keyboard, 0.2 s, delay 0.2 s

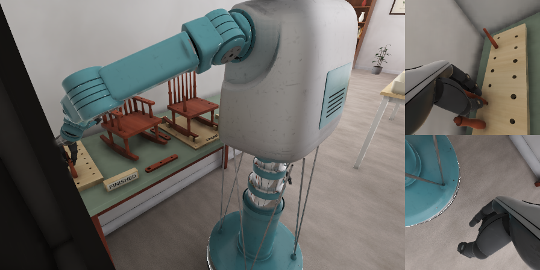R 452 802 898, 50 75 -44, -56 67 50, 24, tips 15 19 124, 16 74 126, 6 43 74. L -487 475 644, -1 100 0, 99 1 -13, 3, tips 16 -37 124, 24 -55 125, 6 -54 126. Base. Camera 1260, 0 49 87, 100 0 0

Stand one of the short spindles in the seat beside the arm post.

L> d4 r39 w5 e7 x3 thumb 0 -2 -1 middle -1 2 -1
